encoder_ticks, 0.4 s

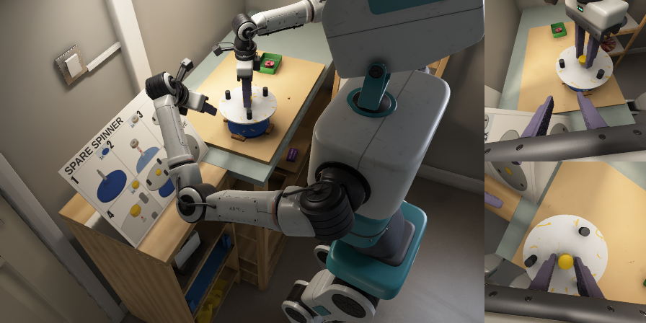R joints 105 34 -100 89 -78 88 23, 505 -170 983, 0 0 -100, 50 -87 0, 42. L joints 65 13 -37 77 -105 93 -34, 562 -14 1030, 8 -64 -77, -99 -13 0, 53. Torso joints 356. Base. Camera -69 655 1783, 40 -54 -74, -83 -55 -5
3240,2436,908,3056,1163,3054,2314,42,2793,2196,1631,2928,853,3108,1656,53,356,0,0,2048

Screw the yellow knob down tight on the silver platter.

3224,2439,932,3056,1149,3069,1739,42,2794,2195,1631,2927,854,3108,1657,53,355,0,0,2048
